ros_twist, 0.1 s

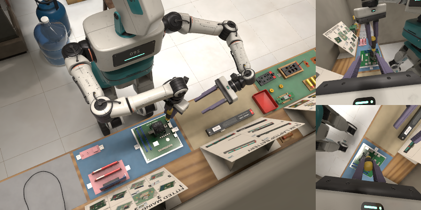R 411 63 201, 1 -1 -100, 92 39 0, 28. L 447 209 225, -1 -90 -43, -100 1 -1, 58. Base. Camera 770 -302 1335, -34 27 -90, 46 89 9

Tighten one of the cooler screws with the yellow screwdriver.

right_twist: {linear: {x: -0.003, y: 0.000, z: -0.001}, angular: {x: 0.00, y: 0.00, z: -1.96}}
right_gripper: {position: 0.000}
left_twist: {linear: {x: 0.000, y: 0.000, z: 0.000}, angular: {x: 0.00, y: 0.00, z: 0.00}}
left_gripper: {position: 0.058}
cmd_vel: {linear: {x: 0.000, y: 0.000}, angular: {z: 0.00}}
